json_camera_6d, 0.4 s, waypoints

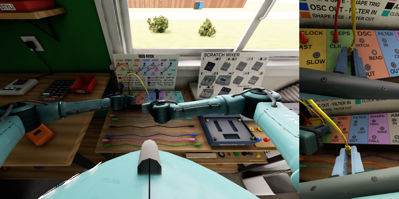R -1 21 569, -21 -13 97, 96 -19 18, 10. L -119 -18 693, 20 -15 97, 97 18 -17, 9. Base. Head 0 46. Camera 560, 0 -70 -72
{"right": {"position": [-0.001, 0.021, 0.569], "rotation": [-0.158, -0.974, -0.163, 0.965, -0.188, 0.185], "gripper": 0.010}, "left": {"position": [-0.119, -0.018, 0.693], "rotation": [0.150, -0.972, -0.182, 0.968, 0.181, -0.171], "gripper": 0.009}, "base": [0.000, 0.000, 0.000], "head": [-0.001, 0.802]}

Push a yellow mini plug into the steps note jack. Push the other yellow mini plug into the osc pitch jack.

{"right": {"position": [-0.001, 0.021, 0.571], "rotation": [-0.159, -0.974, -0.161, 0.965, -0.188, 0.185], "gripper": 0.000}, "left": {"position": [-0.120, -0.010, 0.701], "rotation": [0.156, -0.974, -0.164, 0.968, 0.184, -0.168], "gripper": 0.000}, "base": [0.000, 0.000, 0.000], "head": [-0.001, 0.800]}
